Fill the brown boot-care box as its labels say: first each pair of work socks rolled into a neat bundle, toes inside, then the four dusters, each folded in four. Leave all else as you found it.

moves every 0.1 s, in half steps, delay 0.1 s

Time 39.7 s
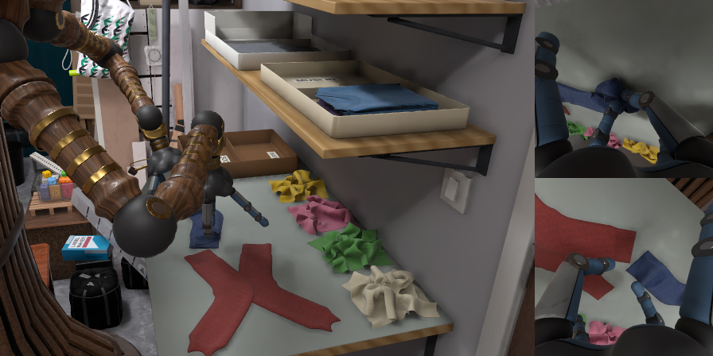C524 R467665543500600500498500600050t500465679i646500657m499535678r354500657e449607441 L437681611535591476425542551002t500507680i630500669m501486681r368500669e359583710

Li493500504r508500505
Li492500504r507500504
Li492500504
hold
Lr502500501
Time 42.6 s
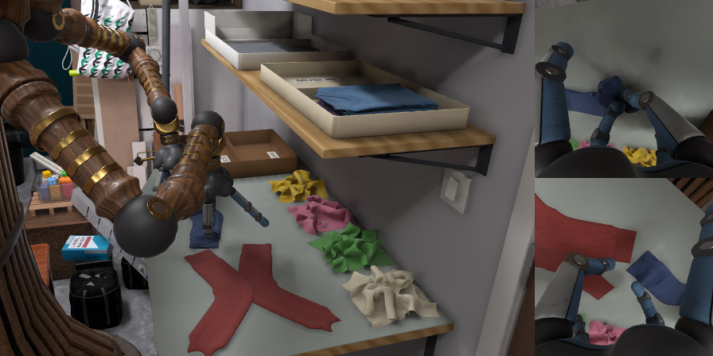C524 R467665543500600500498500600050t500465679i646500657m499535678r354500657e449607441 L439676610516598489419519556002t500508680i616500677m501486680r385500677e383576707

L514482490517502523500
L514484488517502523500
L516486486515502520500
L516488486515500520500e580484449
L516490486517500523500
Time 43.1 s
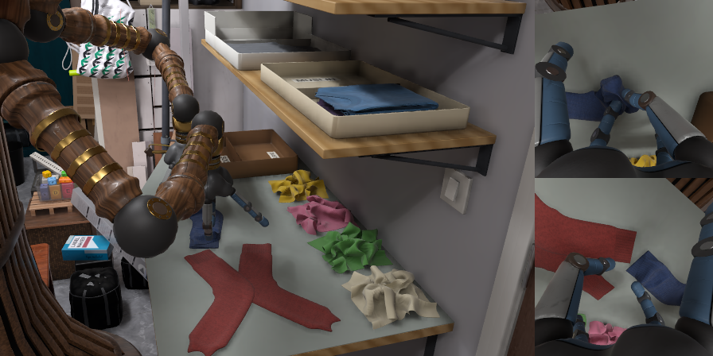C524 R467665542500600500498500600050t500465679i646500657m499535678r354500657e449607441 L442672608495600503419494558002t500508681i616500677m501487680r385500677e406571697

L516492486515502522500
L516494486515502520500
L516496486517500521500
L516500488517500521500
L516502488515502520500
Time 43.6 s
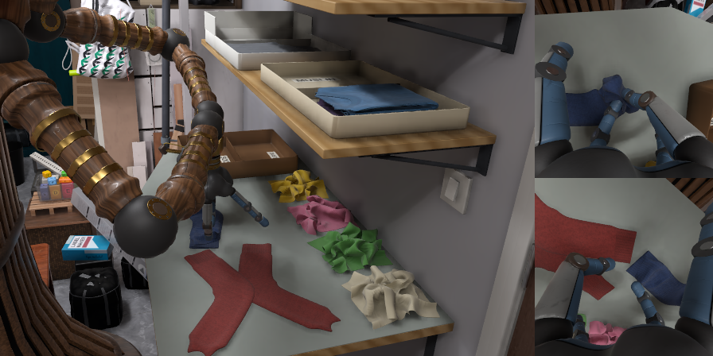C524 R467665542500600500498500600050t500465679i646500657m499535678r354500657e449607441 L446670604474595519423468555001t500509681i616500677m501488680r385500677e425569681

L516504488515502520500
L514506488517502521500
L512508488517502521500
L510510489515500520500
L509512491515500520500e534512432
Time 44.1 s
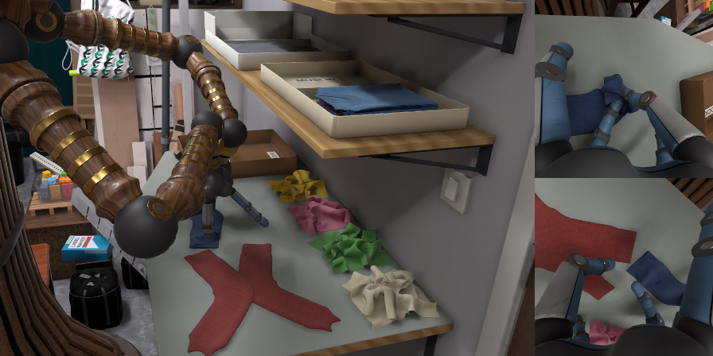C524 R467665542500600500498500600050t500465679i646500657m499535678r354500657e449607441 L450671602456583533433445549001t500509681i616500677m501488680r385500677e437572664

L507516493515502520500e540502423
L507516495515502520500e538498421
L505516497517502519500e530512422
L503516496516502517500e518524432
L500510498508500511500m499542466e509520457
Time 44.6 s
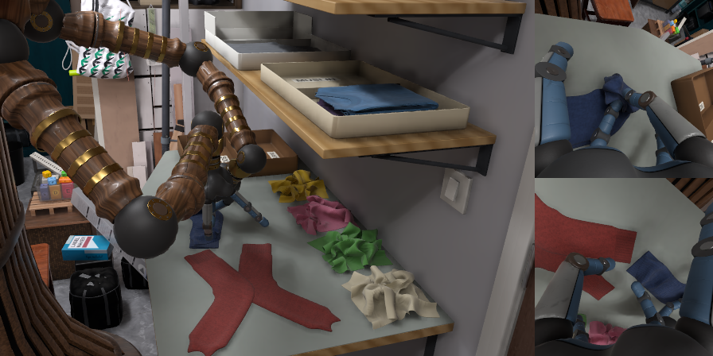C524 R467665542500600500498500600050t500465679i646500657m499535678r354500657e449607441 L452675600440567545447425540001t500509681i616500677m501489679r385500677e446574644

hold
L498500502
hold
hold
hold
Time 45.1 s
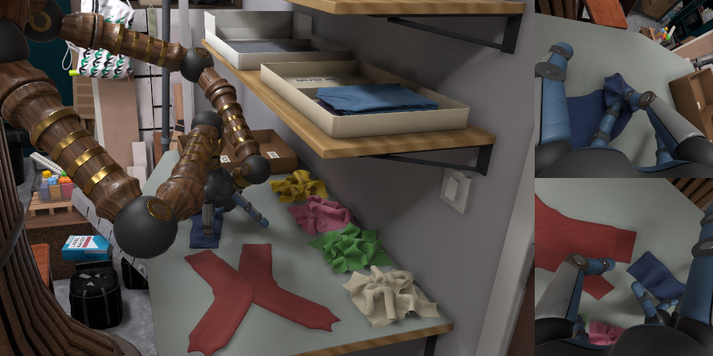C524 R467665542500600500498500600050t500465679i646500657m499535678r354500657e449607441 L452676600437562547451421537001t500509681i616500677m501489679r385500677e447576639

L497500504
hold
hold
L500500502
hold
hold
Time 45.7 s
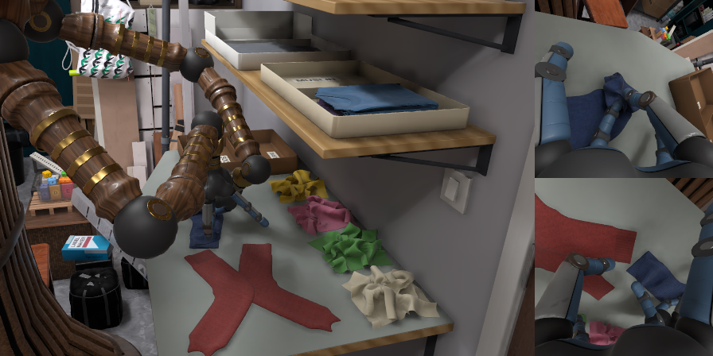C524 R467665542500600500498500600050t500465679i646500657m499535678r354500657e449607441 L453677600437562547450421537001t500509681i616500677m501489679r385500677e447576640

hold
L496496499
L496494501t500472480i504500498m499535473r495500498
L498494502t500493492i515500492m499515488r484500491
Lt500511498i523500487m499493498r472500483
L498494500t500517500i521500487m499487500
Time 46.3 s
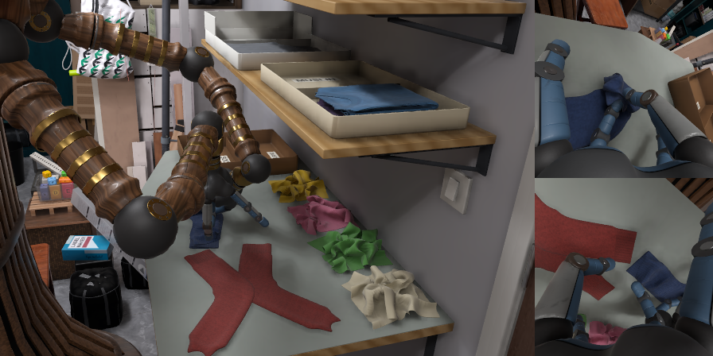C524 R467665542500600500498500600050t500465679i646500657m499535678r354500657e449607441 L452676600437562547450421537002t500511680i624500673m501490678r376500673e447576640

L498494502t500514498i516500488m499484502r484500488
L498494502t500508499
Lt500500499i505500496m500496501r496500496
L498496502i505500496r496500496e505494493
L498494502i505500496r495500496e510484489
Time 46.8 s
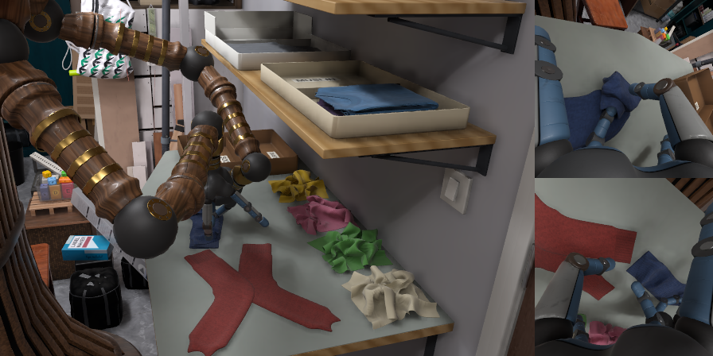C524 R467665542500600500498500600050t500465679i646500657m499535678r354500657e449607441 L452675600437562547451421537030t500525679i642500661m500475678r357500661e447576641

Lt500499500i503500497
Lm500501500
Lr499500499
hold
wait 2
L509492493t500506500m500494500
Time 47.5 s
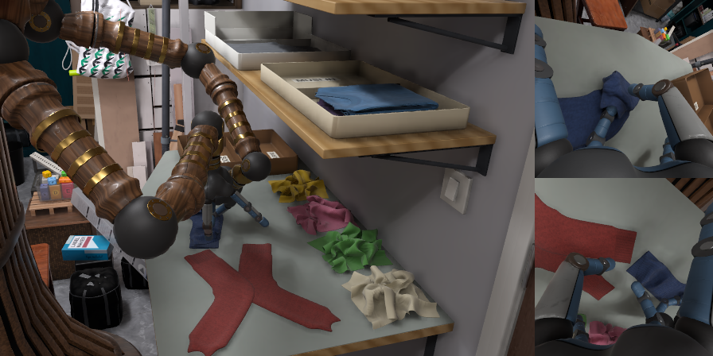C524 R467665542500600500498500600050t500465679i646500657m499535678r354500657e449607441 L452674600437562547451421537028t500524679i646500658m500476679r354500657e448573640

L516484486t500511500m500489500
L514480488498502498500
L507482495497502495500
L500482500490502486500
L493480503483504479500
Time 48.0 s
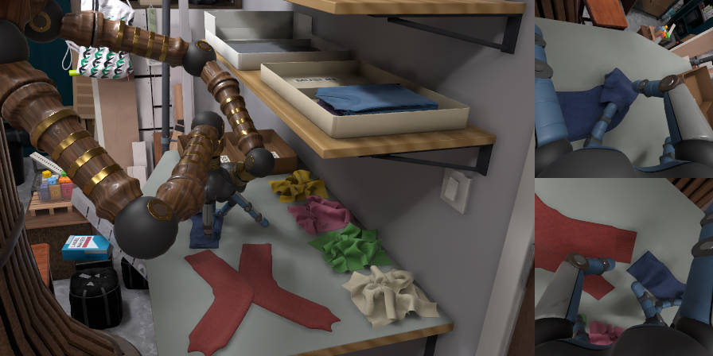C524 R467665542500600500498500600050t500465679i646500657m499535678r354500657e449607441 L456671598438563547450422538048t500534679i646500658m500466678r354500657e449571639

L498500502500500500500
hold
hold
hold
hold
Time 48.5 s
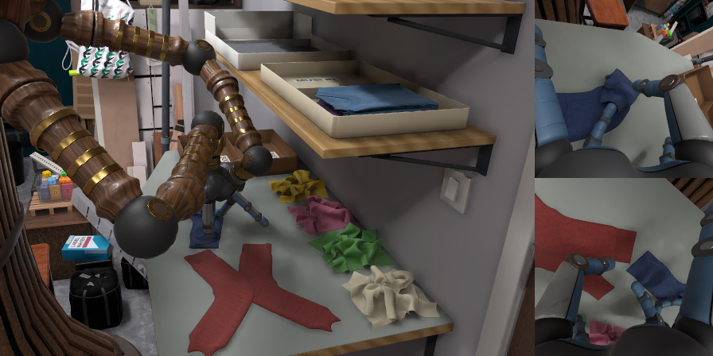C524 R467665542500600500498500600050t500465679i646500657m499535678r354500657e449607441 L455671597439564547449423539050t500535679i646500658m500465679r354500657e449571639

hold
hold
Le493520503
Le486534510
Le484538510
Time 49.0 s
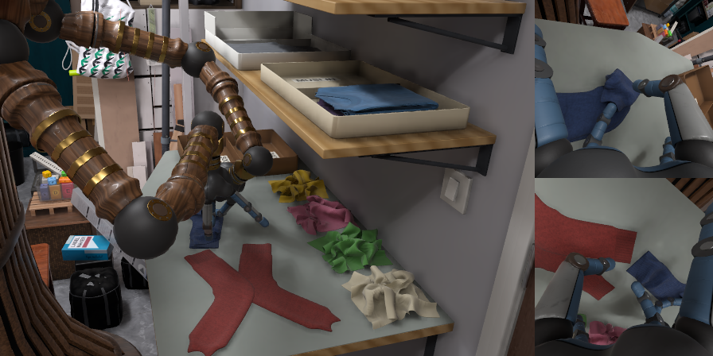C524 R467665542500600500498500600050t500465679i646500657m499535678r354500657e449607441 L455671597439564547449423539050t500535679i646500658m500465679r354500657e449572640

Le489526504
hold
hold
L498498500498502498500
L496498501495504493500e503482509
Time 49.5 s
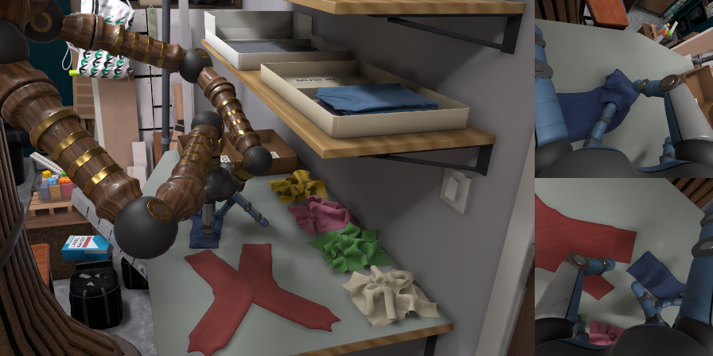C524 R467665542500600500498500600050t500465679i646500657m499535678r354500657e449607441 L455671597439565547449424540050t500535679i646500658m500465679r354500657e446578642

L493496503490506488500e505462519
L491496505488506484500
L491496507486506484500
L491494509486504484500
L490492511485500482500
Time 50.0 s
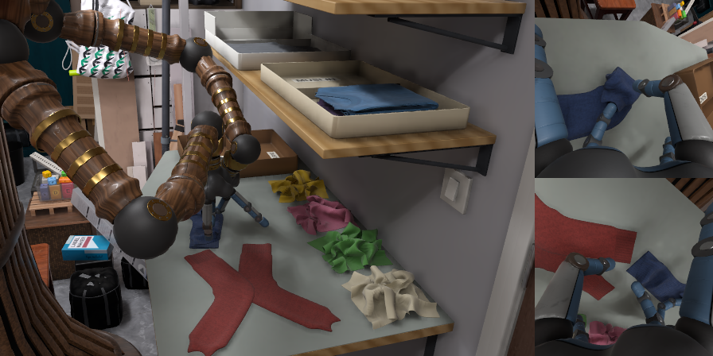C524 R467665542500600500498500600050t500465679i646500657m499535678r354500657e449607441 L454671598451576543443435550050t500535679i646500658m500465679r354500657e445571649

L488492512483498481500e475480561
L488490514483498481500
L485486518483496481500
L483486522481496479500e446502579
L479484529481496477500e435502585
